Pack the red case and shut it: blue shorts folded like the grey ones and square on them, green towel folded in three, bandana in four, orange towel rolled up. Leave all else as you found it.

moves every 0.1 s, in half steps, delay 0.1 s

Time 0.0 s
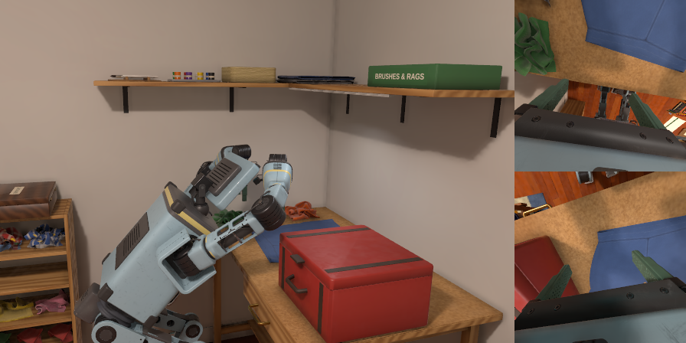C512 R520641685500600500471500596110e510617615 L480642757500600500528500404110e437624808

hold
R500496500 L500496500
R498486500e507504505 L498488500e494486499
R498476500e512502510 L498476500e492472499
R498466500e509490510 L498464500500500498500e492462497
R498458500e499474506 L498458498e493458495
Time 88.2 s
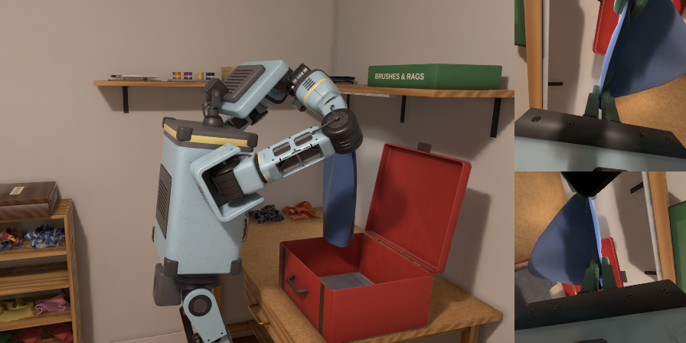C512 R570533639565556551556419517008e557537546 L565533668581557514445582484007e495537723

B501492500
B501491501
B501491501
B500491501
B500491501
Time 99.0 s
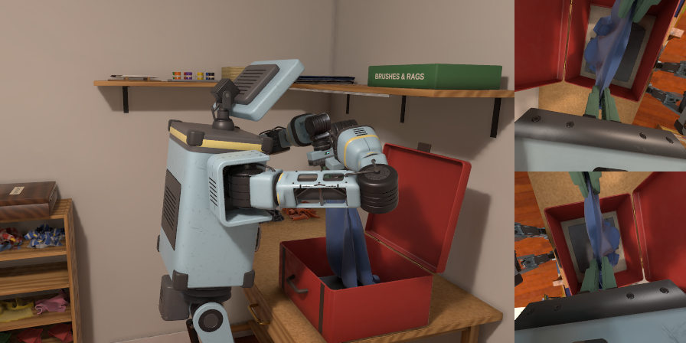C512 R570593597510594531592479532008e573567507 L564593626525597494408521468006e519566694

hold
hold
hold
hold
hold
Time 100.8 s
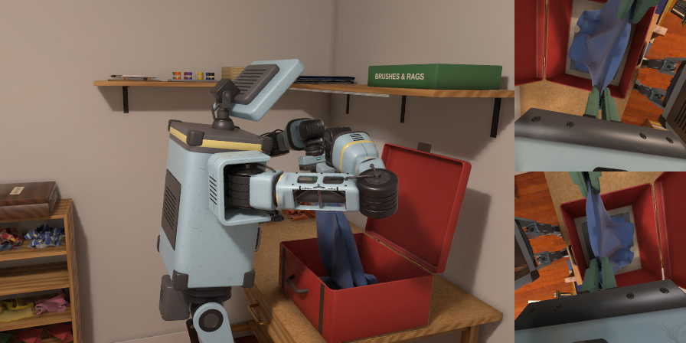C512 R558600593500596528594491533008e572569505 L552600622514599490406510467006e518570695

R469522489497500508500 L467522490499500508500
R467526488497500506500 L469528491499500506500
R467528488497500506500 L467528488497500506500
R469530489497500508500 L467530488497500506500
R469530489497500508500 L467530490499500506500
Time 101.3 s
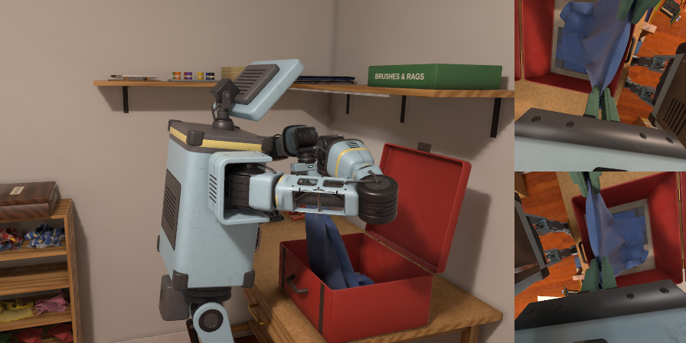C512 R550607590494597525594498533008e572573503 L544607619508599488406504467006e518575696

R469528489497500506500 L471528491499500506500
R481516493 L483516495
L494504499500500502500
hold
hold
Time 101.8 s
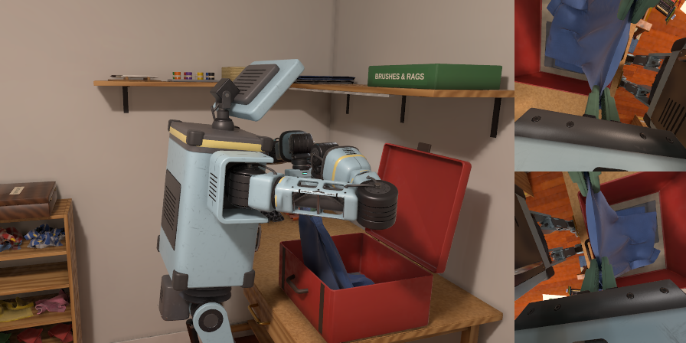C512 R546611588492597524594500533008e571575503 L540611618505599487406501467006e518577696

hold
hold
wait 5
R494490501 L494490501
R490480500e503482505 L487480502
R488476500e503478505 L487476502
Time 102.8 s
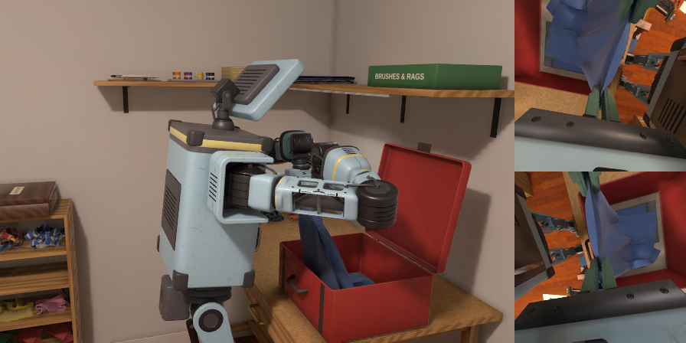C512 R545609588491597524594500533008e572573504 L539609618505599487406501467006e518576696

R486478502 L487478502
R487476502 L487478502
R487476502 L487478504
R487476502 L487476502
R488478500 L489478502
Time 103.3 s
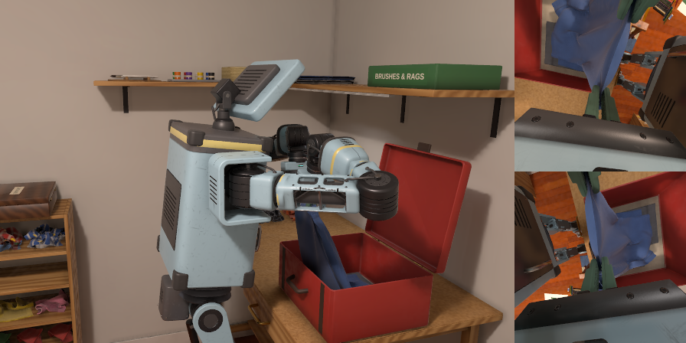C512 R541603589492597524594500533008e573569506 L535603618505599487406501467006e518573697

R494486499 L494486501
R498496500 L498496502
hold
hold
hold
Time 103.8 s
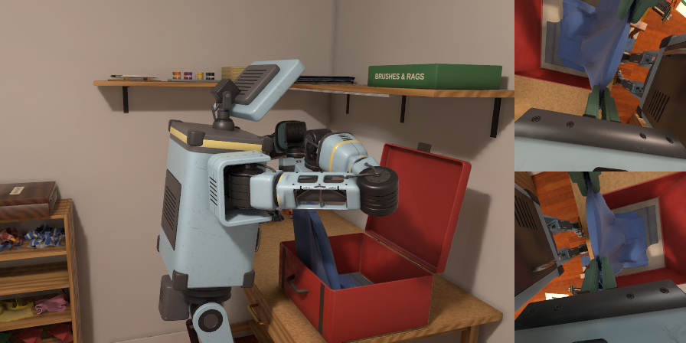C512 R540601589491597524594500533008e573568507 L534601618505599487406501467006e518572697

hold
hold
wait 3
R504518501 L504518503
R510538504 L507538505
R511546506 L511546506
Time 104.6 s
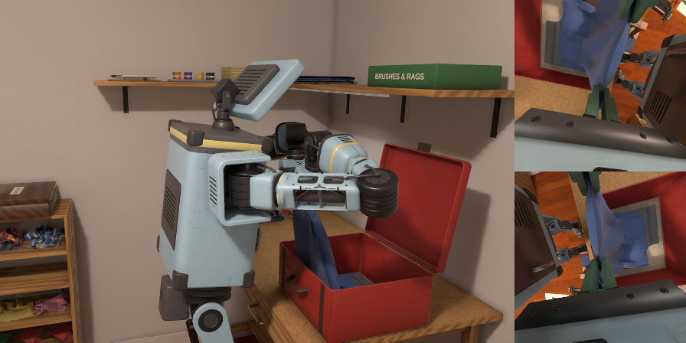C512 R541605589491597524594500533008e573571507 L535605619505599487406500467006e517574697

R511544506 L511544506
R511544506 L509546506
R511544506 L509544506
R515544505 L515542507
R519540505 L519542507
